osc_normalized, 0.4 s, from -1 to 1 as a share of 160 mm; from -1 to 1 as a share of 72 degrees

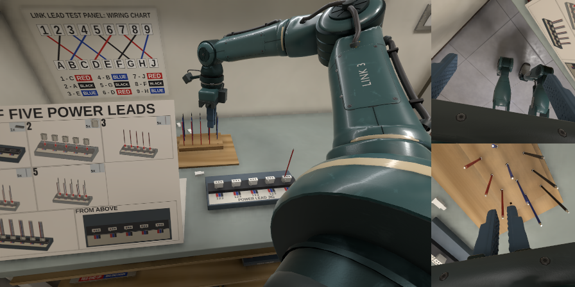R 497 -414 111, 0 2 -100, 54 -84 -2, 12. L 460 233 269, 0 0 -100, 0 -100 0, 110. Base. Head -43 35. Camera 94 -60 404, 60 -55 -58, -68 -73 0

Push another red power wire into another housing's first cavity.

[-0.002, 0.001, 0.004, 0.000, 0.000, 0.000, 1.00, 0.000, 0.000, 0.000, 0.000, 0.000, 0.000, -1.00, 0.000, 0.000, 0.000, 0.000, 0.000]
